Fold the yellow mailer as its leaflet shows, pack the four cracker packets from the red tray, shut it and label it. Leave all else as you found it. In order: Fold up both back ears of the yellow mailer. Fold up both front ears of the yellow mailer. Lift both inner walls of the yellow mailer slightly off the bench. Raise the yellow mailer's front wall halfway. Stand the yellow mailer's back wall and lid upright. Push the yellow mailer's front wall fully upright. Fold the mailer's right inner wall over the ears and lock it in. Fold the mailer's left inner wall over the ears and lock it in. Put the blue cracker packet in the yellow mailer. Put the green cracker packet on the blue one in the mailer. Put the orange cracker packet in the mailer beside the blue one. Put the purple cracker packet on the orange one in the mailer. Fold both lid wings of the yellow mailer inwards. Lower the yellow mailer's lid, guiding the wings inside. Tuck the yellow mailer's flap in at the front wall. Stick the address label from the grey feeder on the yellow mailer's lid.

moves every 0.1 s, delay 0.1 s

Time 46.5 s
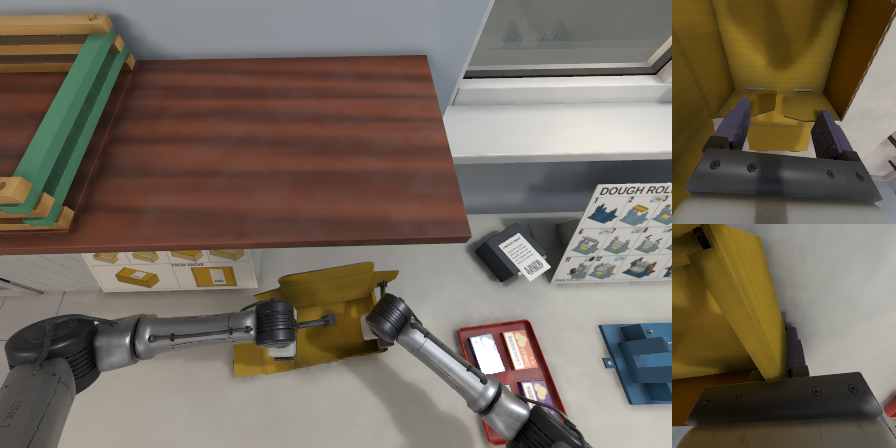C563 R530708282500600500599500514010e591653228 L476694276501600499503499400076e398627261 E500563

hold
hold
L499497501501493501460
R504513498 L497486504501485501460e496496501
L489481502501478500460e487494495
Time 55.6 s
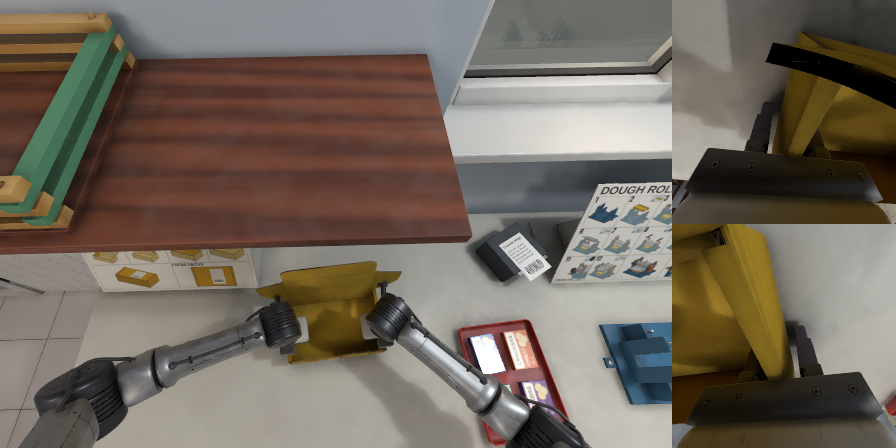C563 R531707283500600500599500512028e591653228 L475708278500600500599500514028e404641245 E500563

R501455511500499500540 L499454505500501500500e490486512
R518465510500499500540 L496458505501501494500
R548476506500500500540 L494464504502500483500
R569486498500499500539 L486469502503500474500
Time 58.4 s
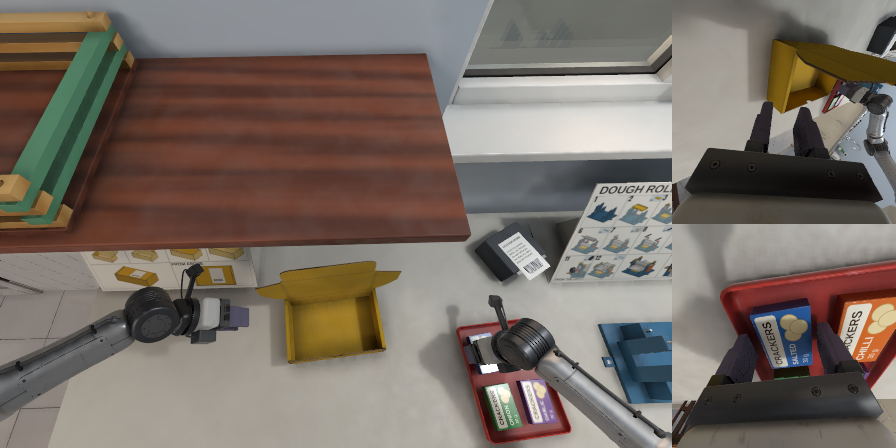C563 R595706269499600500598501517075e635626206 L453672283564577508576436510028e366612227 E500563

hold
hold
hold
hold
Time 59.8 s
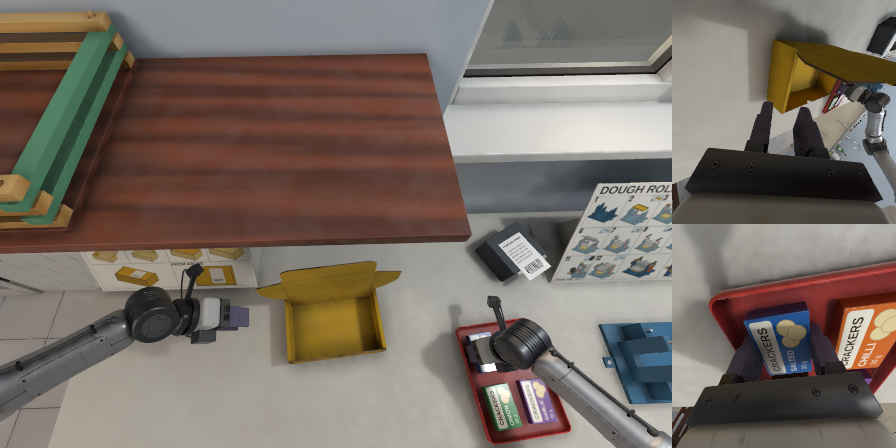C563 R595708270500600500599500517057e634628206 L453672283564577508576436510028e366612227 E500563

R494463501
R482457503
R465460506
R448469513500501500500
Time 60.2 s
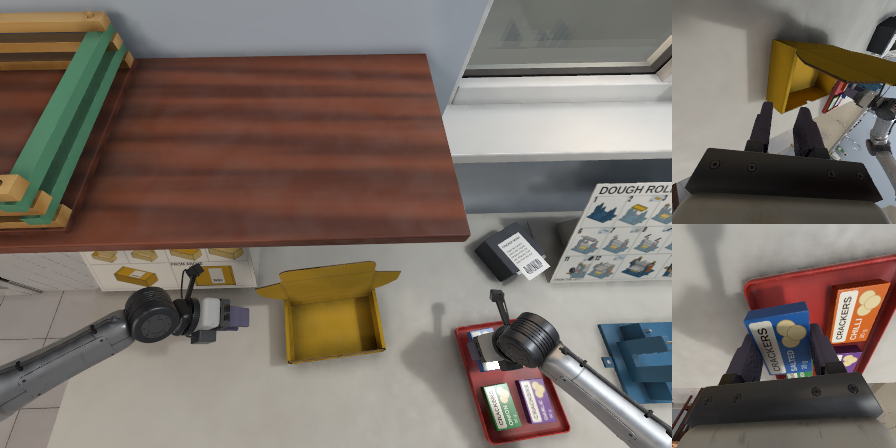C563 R590693270500600500599500517057e636624207 L453672283564577508576436510028e366612227 E500563

R439478521500502500500
R438486532
R441491539500501500500
R441495533500502500500
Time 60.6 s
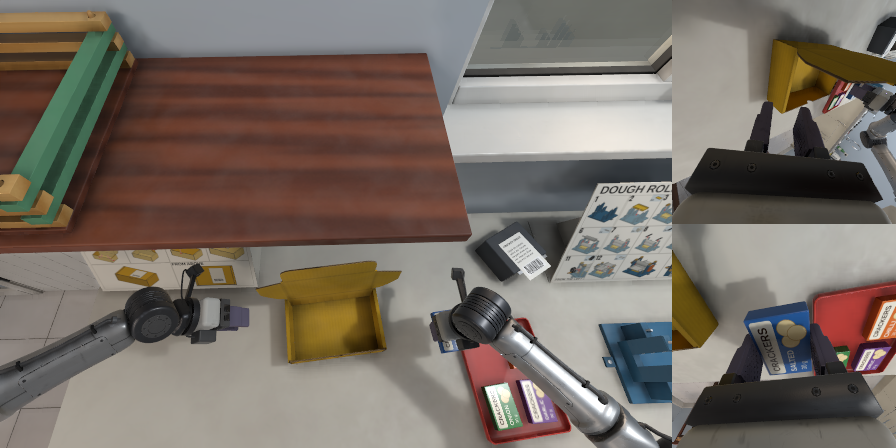C563 R564684281500600500599500515057e623637219 L453672283564577508576436510028e366612227 E500563

R438497519
R433499504
R429500496
R427501493
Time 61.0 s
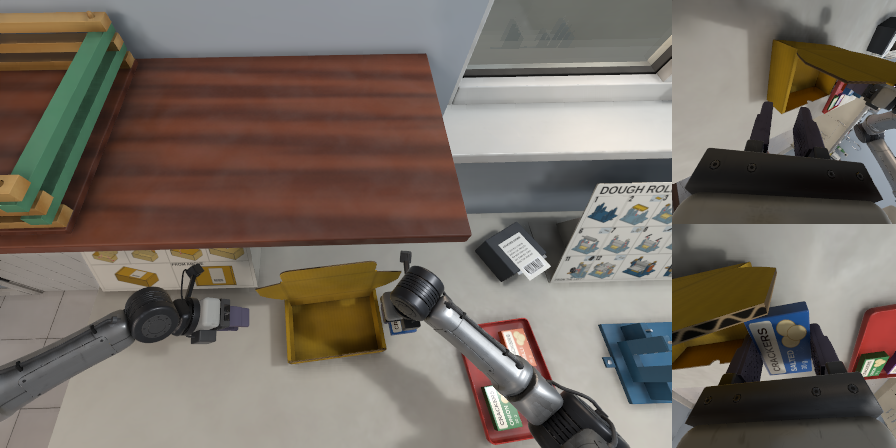C563 R536683288501600500599499513057e600648234 L453672283564577508576436510028e366612227 E500563

R428501492e444510514
R433501491e447506512
R440503492e451504508
R450509494e459502504
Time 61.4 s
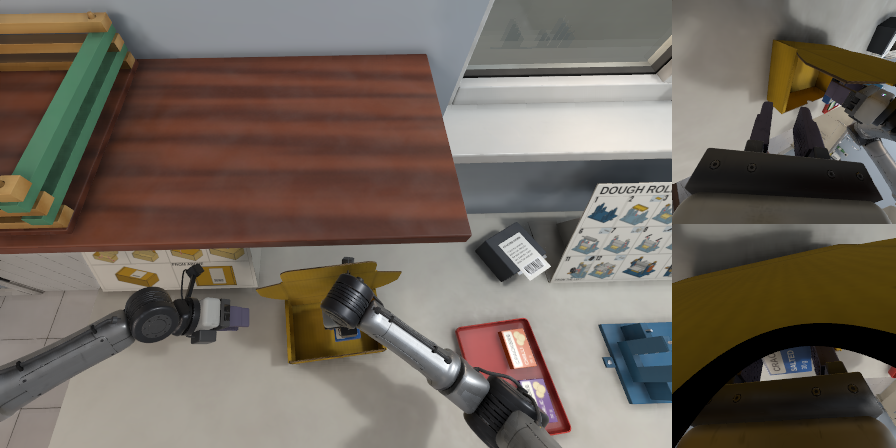C563 R506684284501600500599499513057e575653240 L453673283564577508576436510028e366612227 E500563

R461514496
R479511498
hold
hold
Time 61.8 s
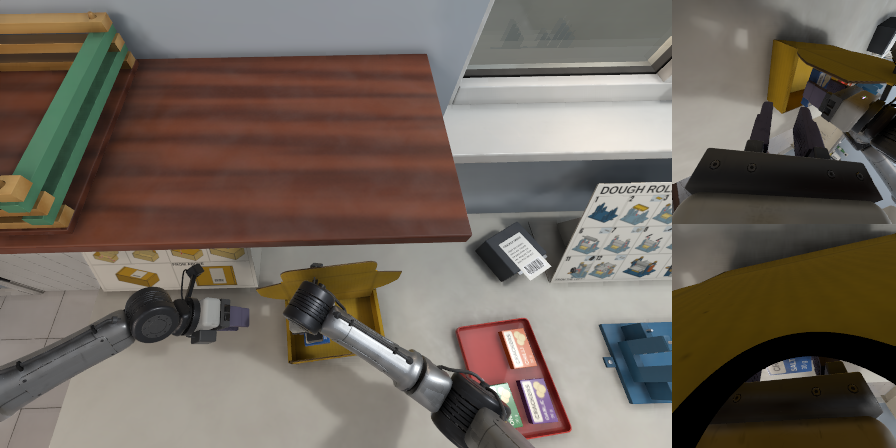C563 R492688283501600500599499513057e561654241 L453673283564577508576436510028e366612227 E500563

hold
R498521499
R496541499
R497541498
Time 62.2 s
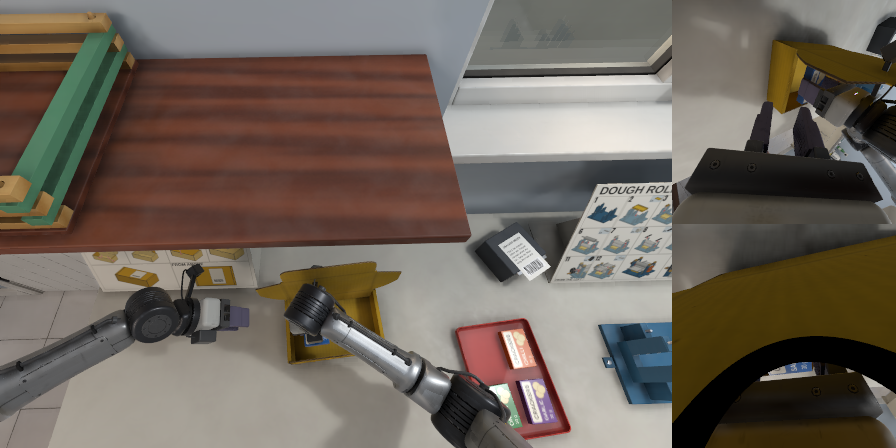C563 R491694283500600500599499513057e561654240 L453673283564577508576436510028e366612227 E500563

R499531499500500501500
R499521500
R500513500500500500515
R500506500
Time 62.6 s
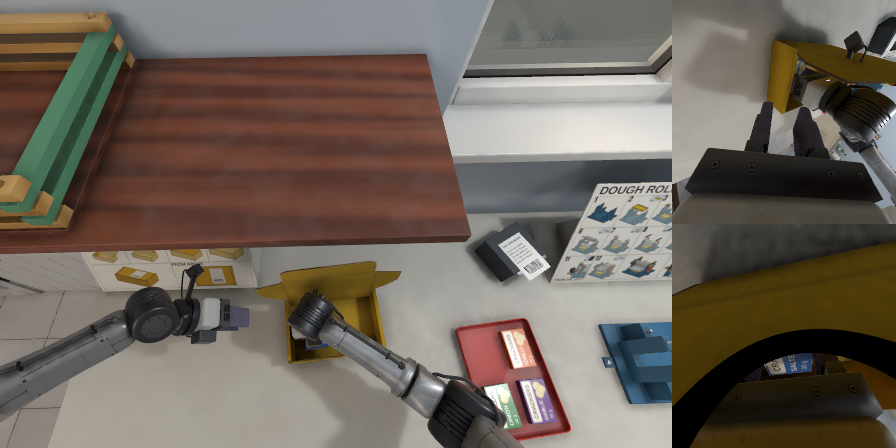C563 R491707282500600500599500513057e559655238 L453673283564577508576436510028e366612227 E500563

R500502500
hold
hold
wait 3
R500479500
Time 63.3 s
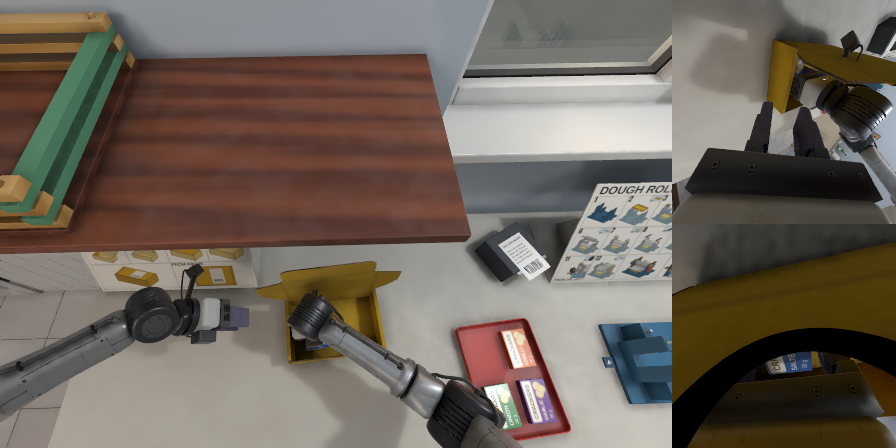C563 R491708282500600500599500513072e559655238 L453673283564577508576436510028e366612227 E500563

R503457500
R517449502e519498507
R535452503
R553468505
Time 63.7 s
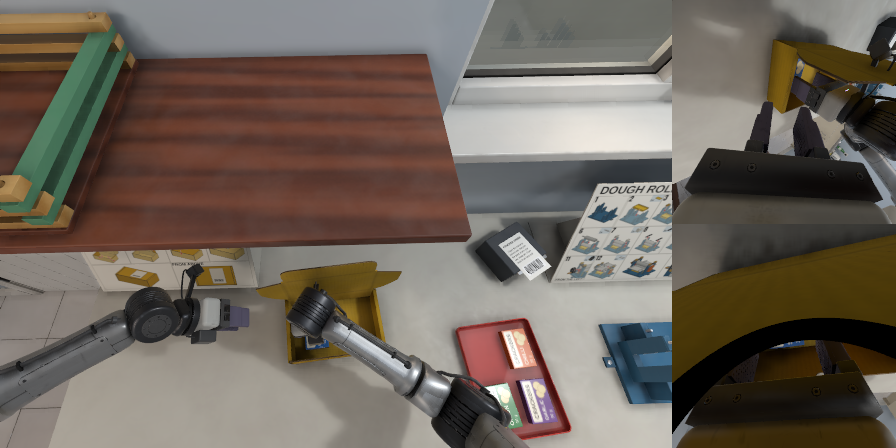C563 R493693282500600500599500513072e563654239 L453673283564577508576436510028e366612227 E500563

R566487506
R575497508
R579498509
R578498508
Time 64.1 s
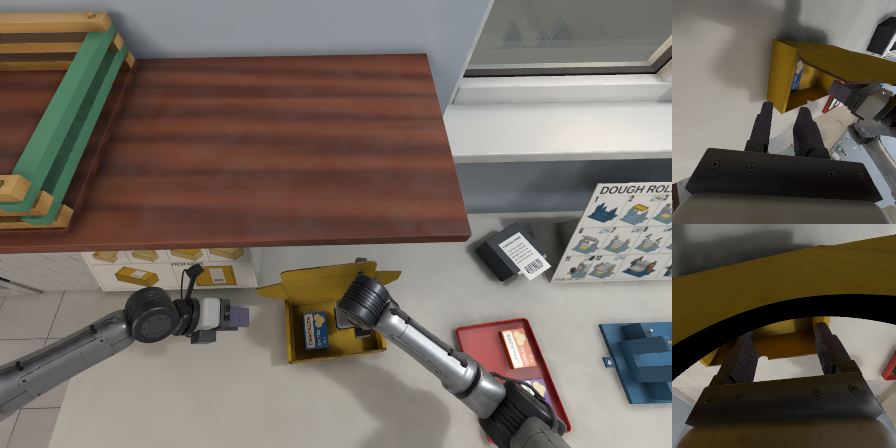C563 R520684285500600500599500513072e585652237 L453672283564577508576436510028e366612227 E500563

R573499505500500500503e558479485
R567500493
R562501477
R558503456 L500501499
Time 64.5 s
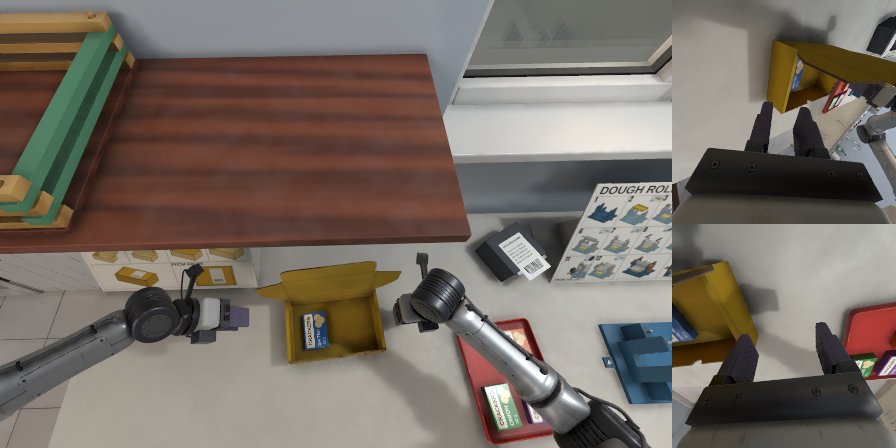C563 R552684286499600500599501513072e610644229 L453672283564577508576436510028e366612227 E500563

R557504440
R554504432
R550504433
R544506445
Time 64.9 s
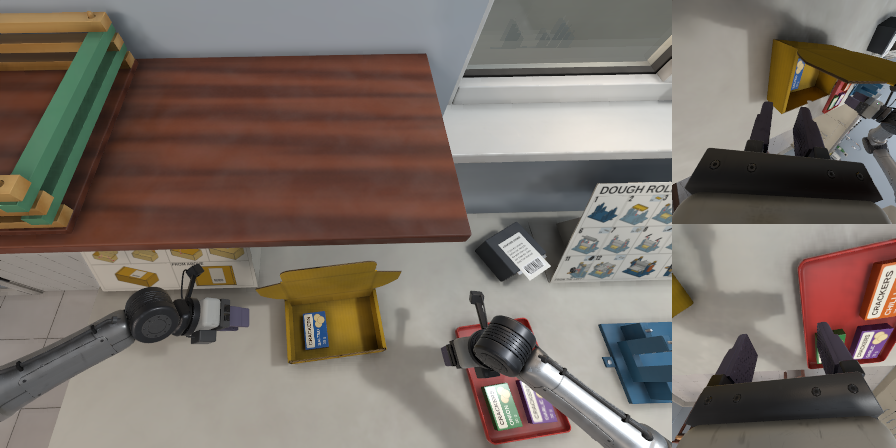C563 R577685263500600500599500513075e635626206 L453673283564577508576436510028e366612227 E500563

R539509458
R533520473
R527529484
R515522493
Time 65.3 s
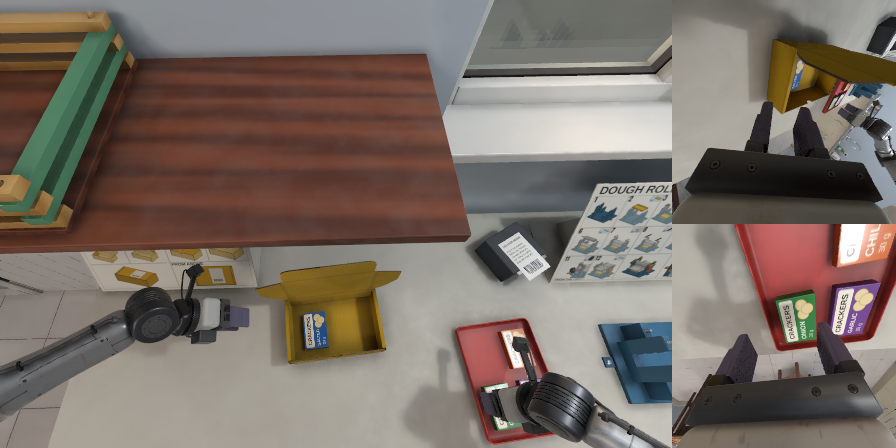C563 R595690244500600500599500513075e648604195 L453673283564577508576436510028e366612227 E500563

hold
R501500500
hold
R500502500
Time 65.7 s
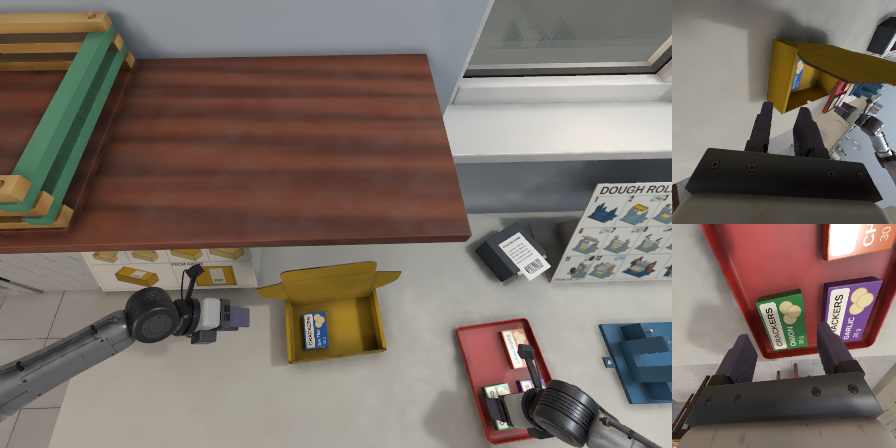C563 R599695242500600500599500513075e648604194 L453673283564577508576436510028e366612227 E500563

R499512500
R500523499500499500500
R499527498
R500525499500499500500
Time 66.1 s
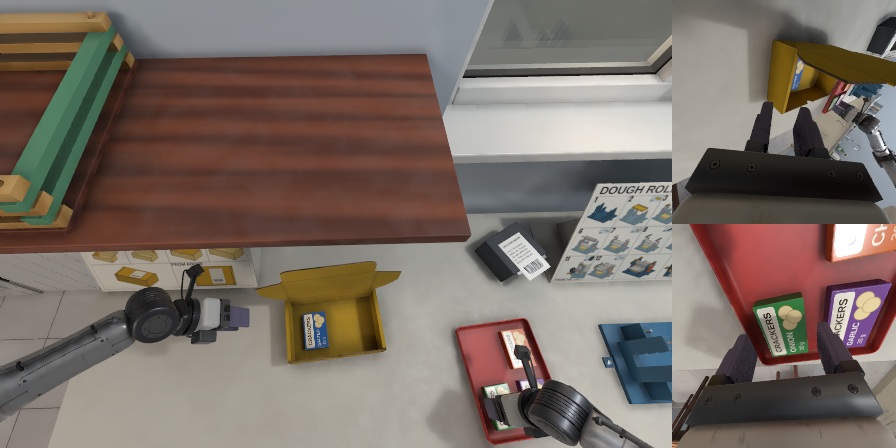C563 R599701241500600500599500514075e646608193 L453673283564577508576436510028e366612227 E500563

R500515500
R500505500
hold
R500500500500500500480
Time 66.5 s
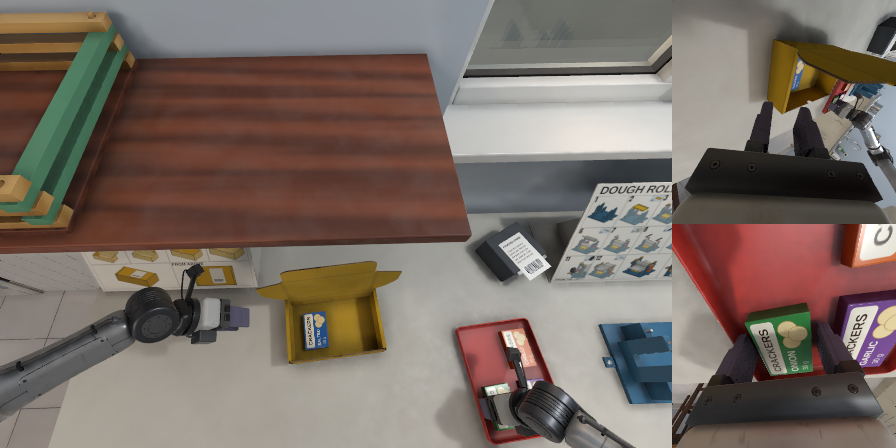C563 R599708241500600500599500515075e643613192 L453673283564577508576436510028e366612227 E500563

hold
hold
hold
hold
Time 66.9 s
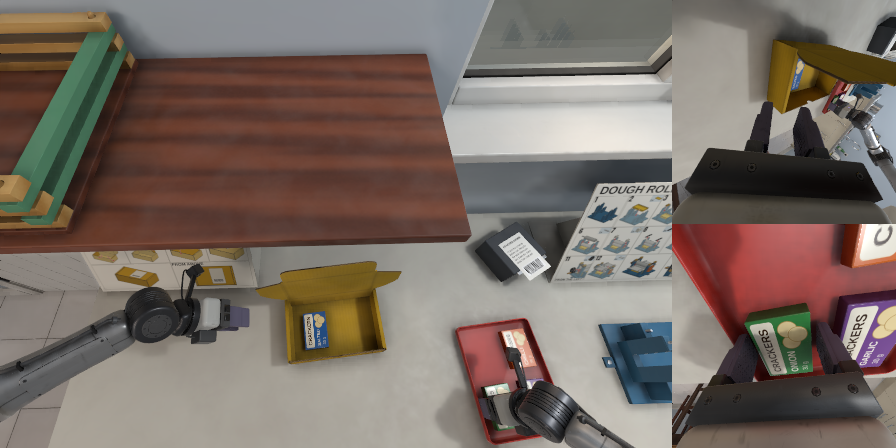C563 R599708241500600500599500515069e643613192 L453673283564577508576436510028e366612227 E500563

hold
hold
hold
R499481500
R495462502
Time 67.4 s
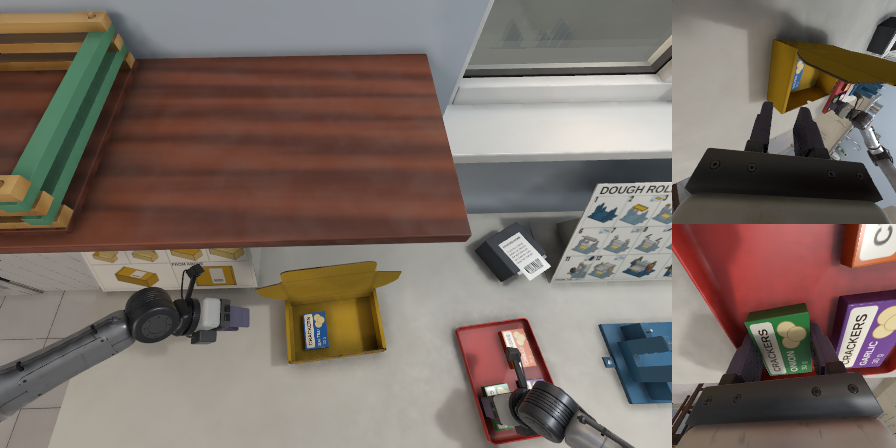C563 R599708241500600500599500515057e643613192 L453673283564577508576436510028e366612227 E500563

R481455509
R464458517
R452470528
R448481539500501500500
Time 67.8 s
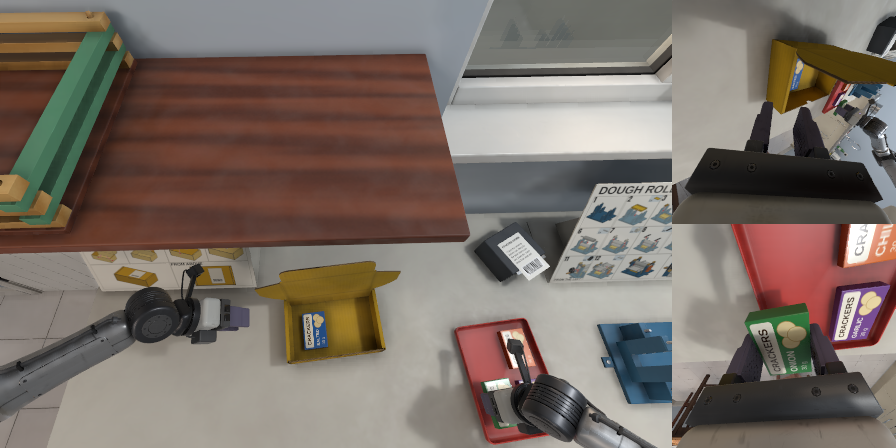C563 R591690245500600500599500515057e645609195 L453673283564577508576436510028e366612227 E500563

R450488554
R455492566
R457495569
R457496564500501500500
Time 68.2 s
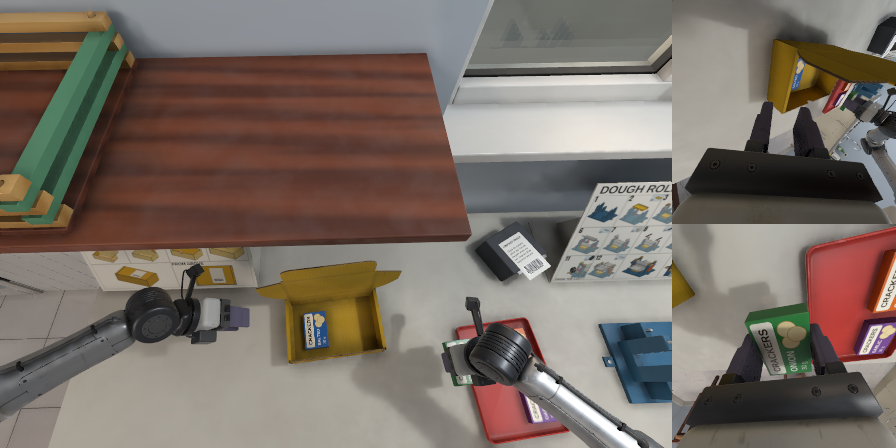C563 R570684267500600500599500514057e628634210 L453673283564577508576436510028e366612227 E500563

R454497546
R450499527
R442500509
R433500498
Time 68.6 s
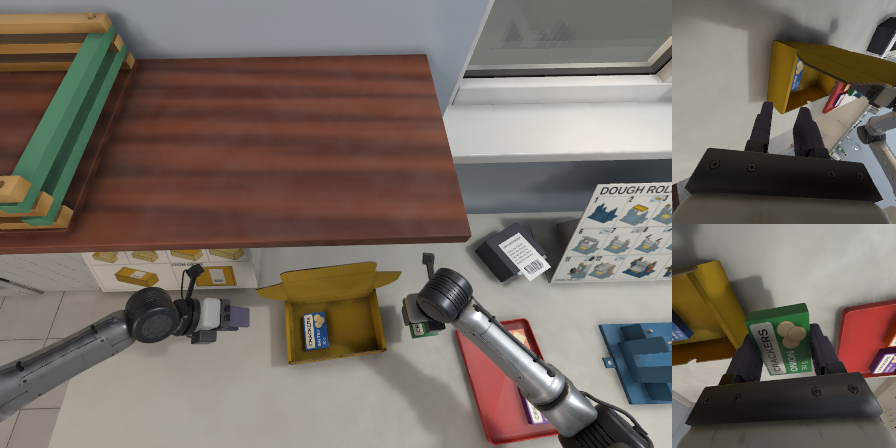C563 R549683288500600499599500513057e607646231 L453673283564577508576436510028e366612227 E500563

R426501492
R423501490
R428501491
R435503492
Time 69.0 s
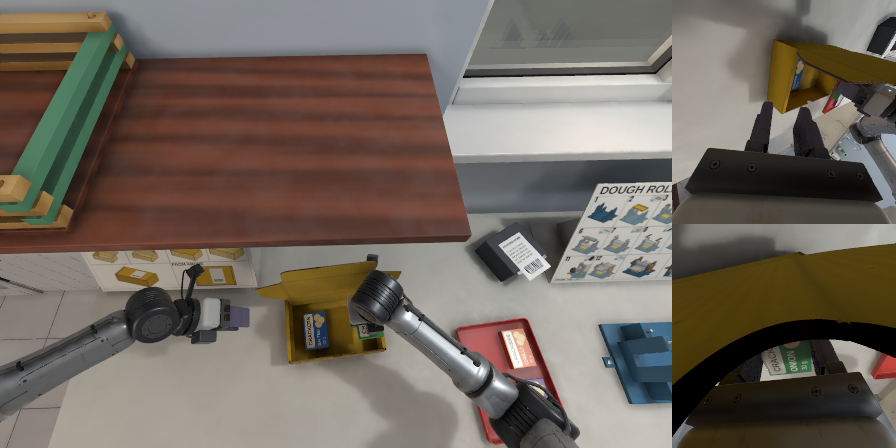C563 R518683286500600500599500513057e582653238 L453673283564577508576436510028e366612227 E500563

R447509494e458501507
R459514496
R479511498
R494504499
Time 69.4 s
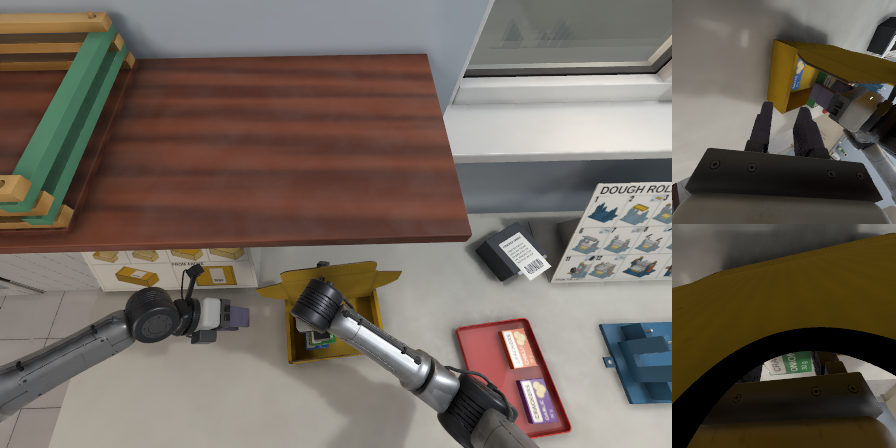C563 R494687283500600500599500513057e562654241 L453673283564577508576436510028e366612227 E500563

hold
hold
R501522500
R501541500
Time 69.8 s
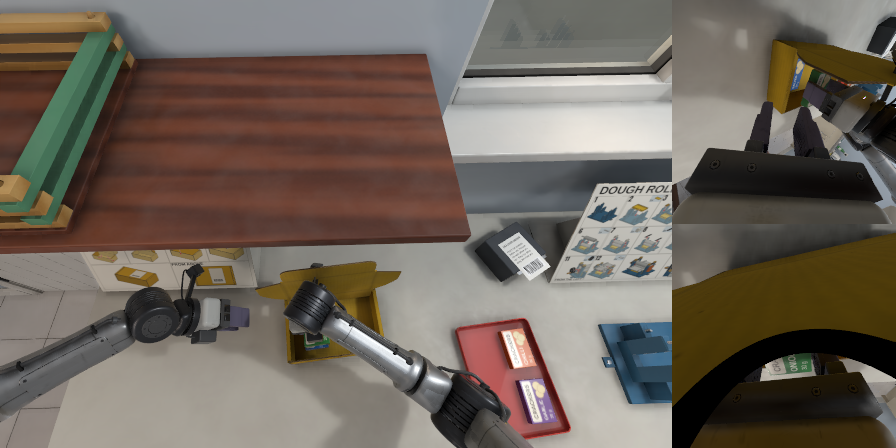C563 R492688283500600500599500513057e561654240 L453673283564577508576436510028e366612227 E500563

R501536499500499500500
R500521500500499500515
R500509501
hold
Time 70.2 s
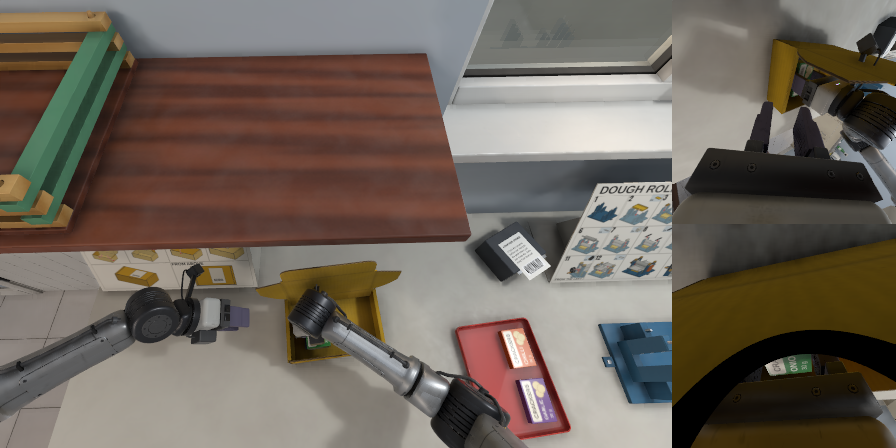C563 R492702283500600500599500514057e560655238 L453673283564577508576436510028e366612227 E500563

hold
hold
R500500500
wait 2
R503478500
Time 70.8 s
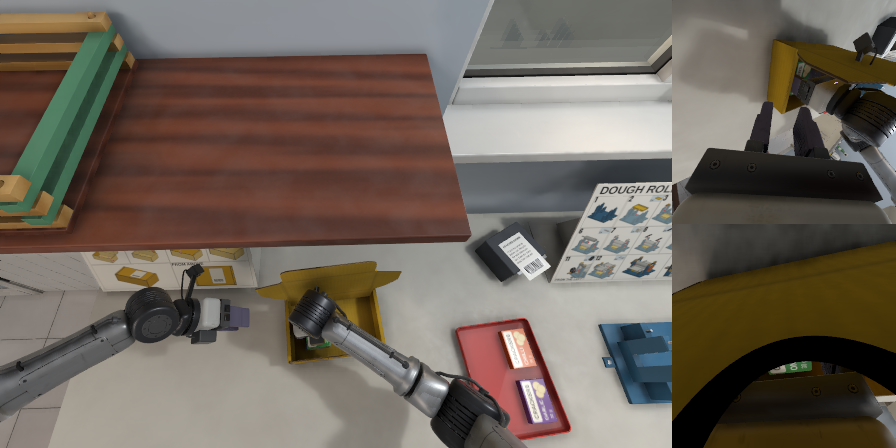C563 R492702283500600500599500514072e560655238 L453673283564577508576436510028e366612227 E500563

R509458500
R527457502
R546468504e539497502
R560482506e551495498
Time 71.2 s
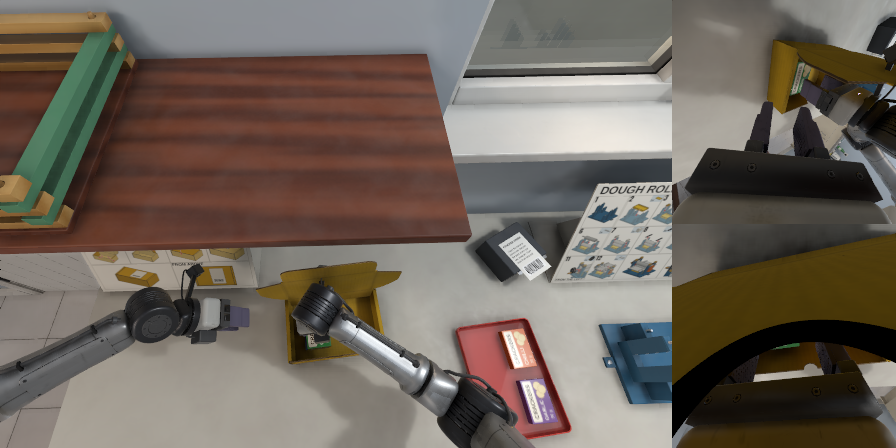C563 R497689283500600500599500514072e566654239 L453673283564577508576436510028e366612227 E500563

R567492509
R571497509
R573499508500500500503
R573499507
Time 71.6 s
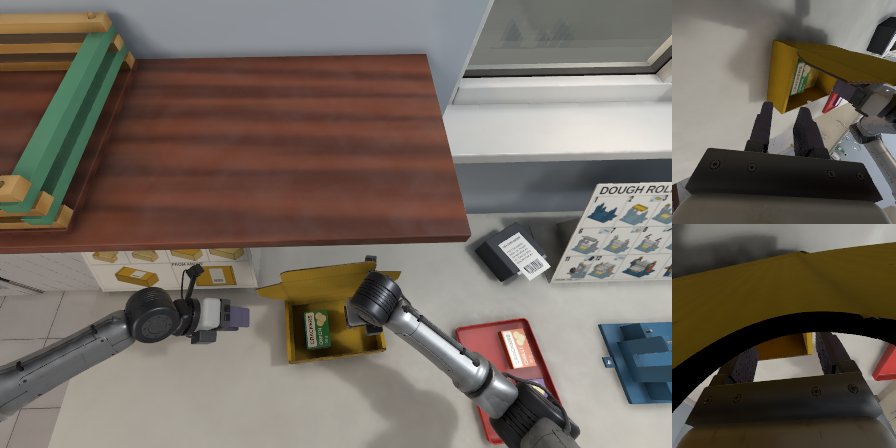C563 R525684286500600500599500514072e589651236 L453673283564577508576436510028e366612227 E500563

R572499505
R572501498
R573502490
R575502482
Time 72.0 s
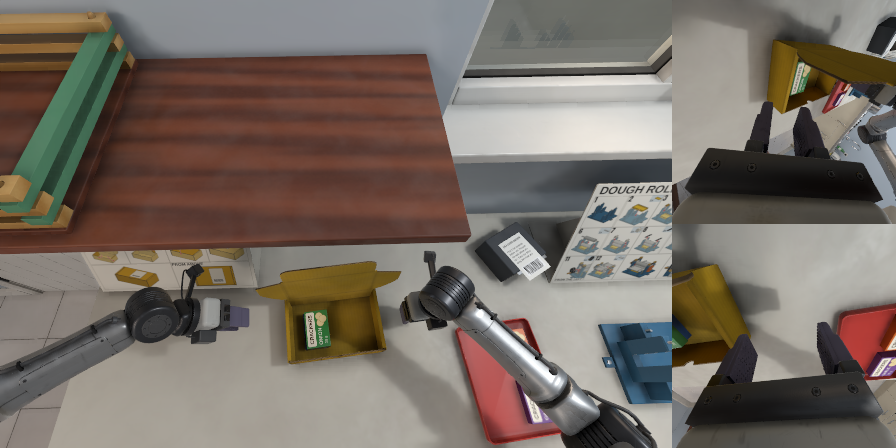C563 R557684288500600500599500514075e613643228 L453673283564577508576436510028e366612227 E500563

R575503477
R571504475
R566505476
R556506482
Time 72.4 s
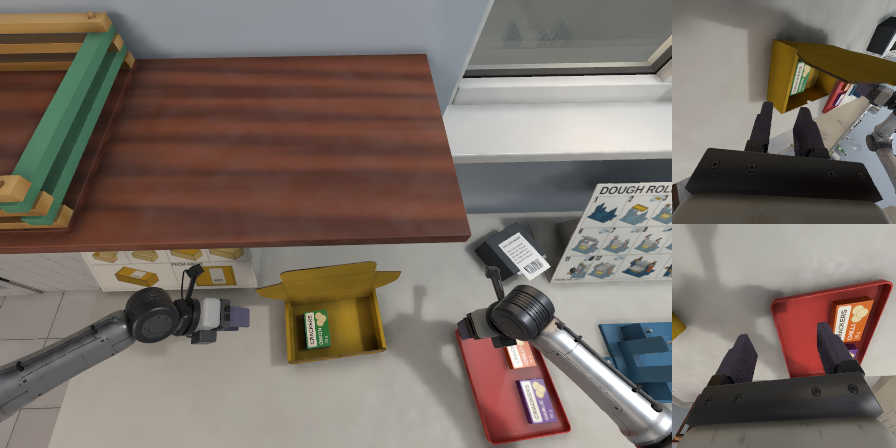C563 R590685279500600500599500514075e635625212 L453673283564577508576436510028e366612227 E500563

R547509487
R537520492
R528529496
R514521498500501500500
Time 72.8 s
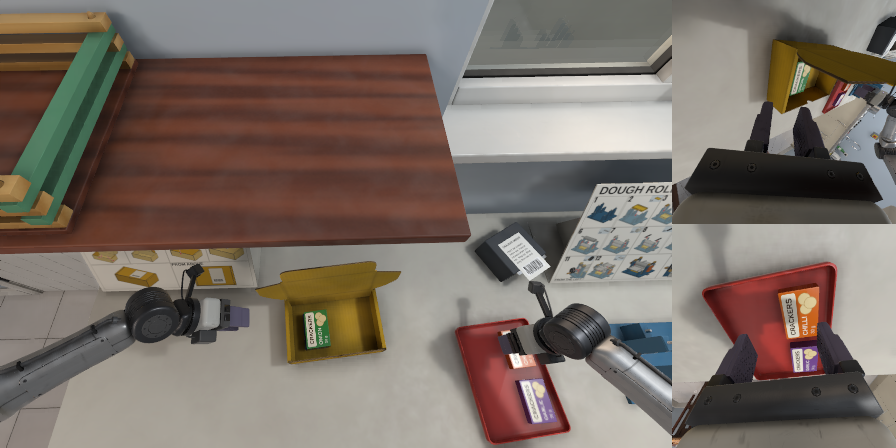C563 R611690273500600500599500514075e644612205 L453673283564577508576436510028e366612227 E500563

R504507499
hold
hold
R500512500
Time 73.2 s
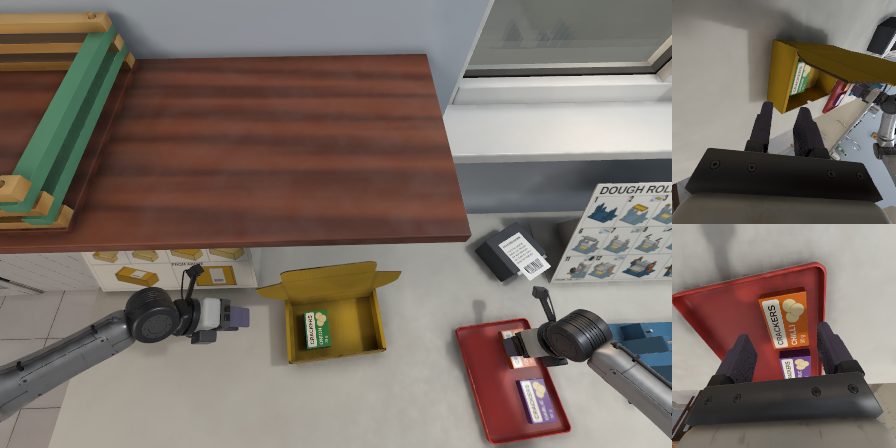C563 R615696272500600500599500513075e644613204 L453673283564577508576436510028e366612227 E500563

R501523500500501500500
R501528499
R502525499500501499500
R501515500
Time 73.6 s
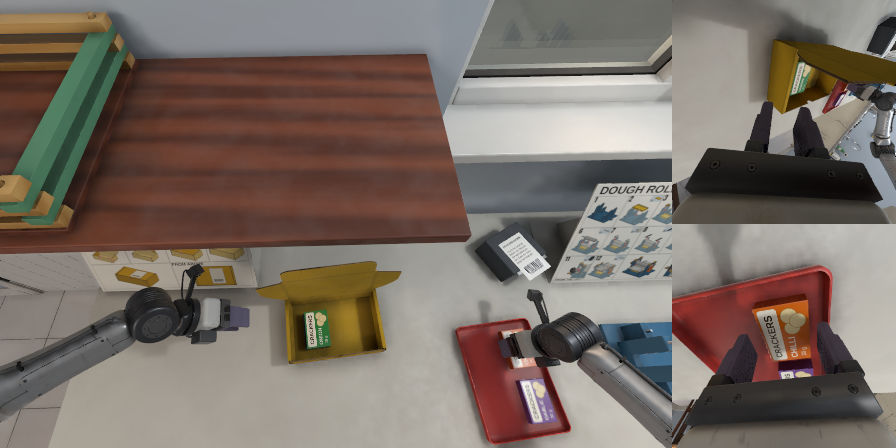C563 R616704272500600500599500512075e640619204 L453673283564577508576436510028e366612227 E500563

R500505501
R501500500
R501500500500500500480
hold
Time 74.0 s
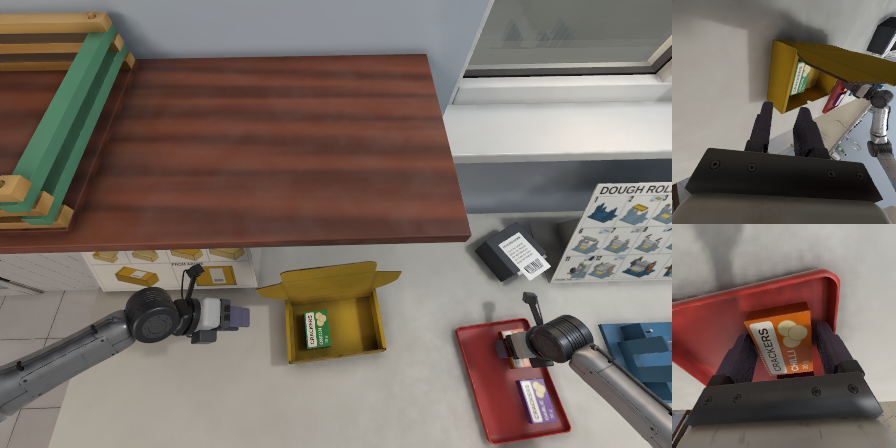C563 R616708272500600500599500512075e639621205 L453673283564577508576436510028e366612227 E500563

hold
hold
hold
hold
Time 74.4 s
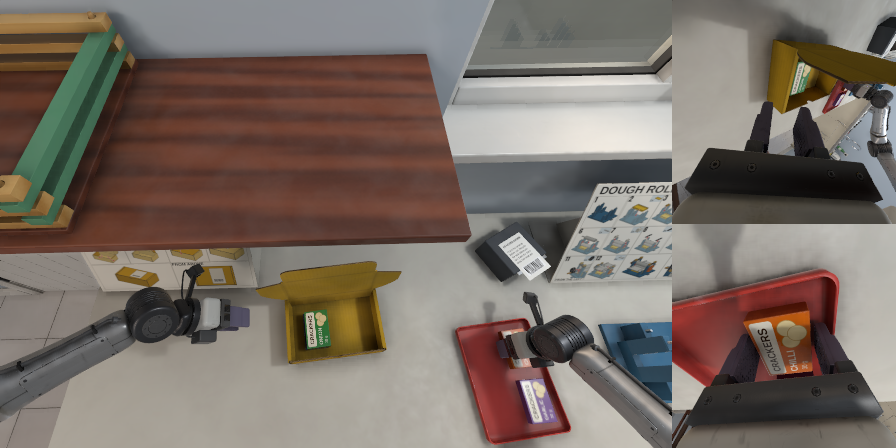C563 R616708272500600500599500512064e639621205 L453673283564577508576436510028e366612227 E500563

hold
hold
R499482500
R495464500
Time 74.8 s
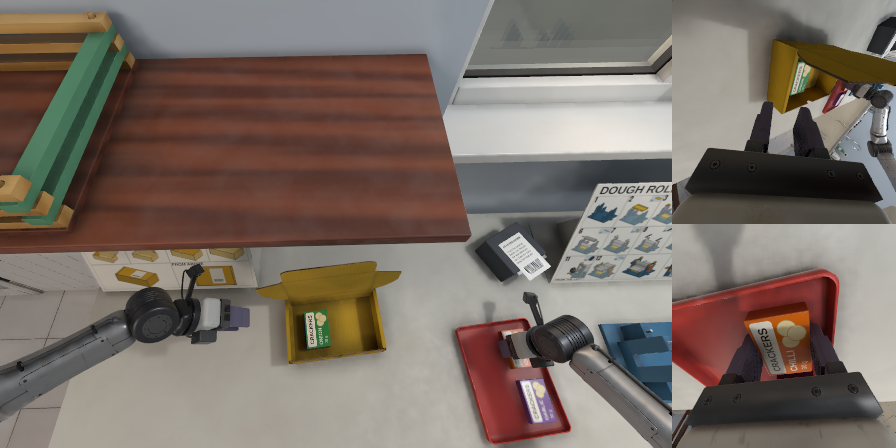C563 R616707272500600500599500512057e639621205 L453673283564577508576436510028e366612227 E500563

R483457502
R467460504
R450469507
R439479511
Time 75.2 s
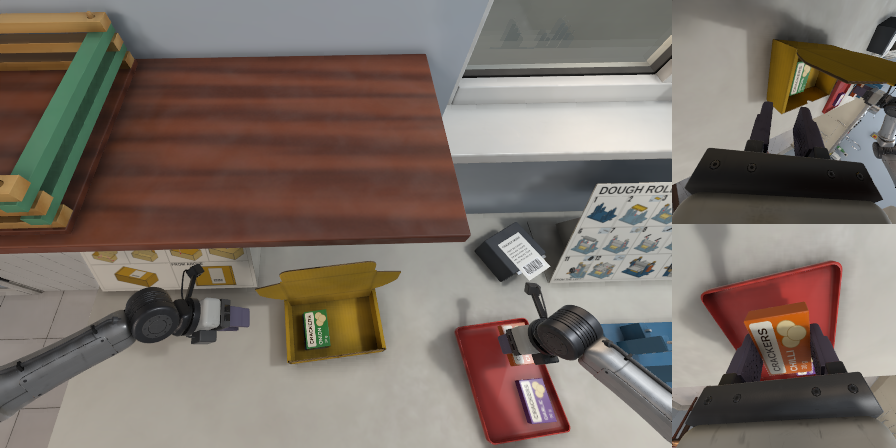C563 R606689273501600500599499512057e643615205 L453673283564577508576436510028e366612227 E500563

R436487517500499501500
R437493523
R436495526
R436496525
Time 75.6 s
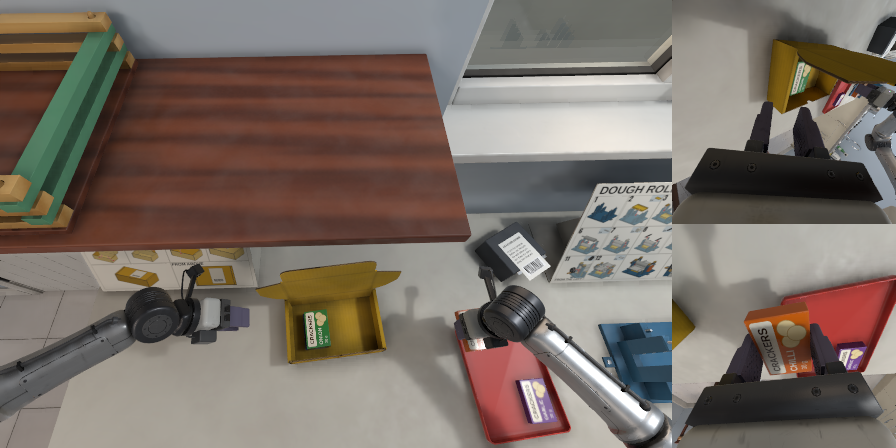C563 R578684281500600500599500512057e631630215 L453673283564577508576436510028e366612227 E500563

R435497520
R435499514500499500500
R433500505
R431501498
